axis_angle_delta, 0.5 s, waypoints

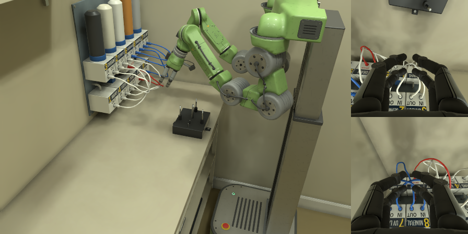R 551 -217 1046, 46 0 -89, 0 100 0, 11, tips 18 -14 146, 18 13 146, -18 13 146, -18 -14 147. L 511 58 1038, 42 4 -90, -12 99 -1, 11, tips 18 13 147, 18 -14 147, -18 -14 147, -18 14 147. Base. Camera 55 1318 1691, 26 -80 -54, -95 -31 1

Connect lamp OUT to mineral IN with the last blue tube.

right position: -6.0 6.9 -6.4; rotation: 0.00 0.96 0.26 2.0; gripper: 1.2; thumb: 0.0 0.0 0.0; index: 0.0 0.1 0.0; middle: 0.0 0.1 0.0; ring: 0.0 0.0 -0.1
left position: -2.8 4.8 -2.0; rotation: 0.07 0.05 -1.00 6.3; gripper: 1.1; thumb: 0.0 0.1 0.0; index: 0.0 -0.1 0.0; middle: 0.0 -0.1 0.0; ring: 0.0 0.0 0.0
base: 0.1 0.0 0.1
